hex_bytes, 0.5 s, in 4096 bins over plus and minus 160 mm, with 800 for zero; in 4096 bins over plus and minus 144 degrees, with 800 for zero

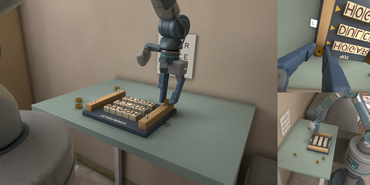R 95 252 668, -6 100 4, -79 -7 60, 26. Base. Camera 311, 1 32 95, 100 -2 0

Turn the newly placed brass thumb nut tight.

77179D7FB7FB7BCB76D61800800800
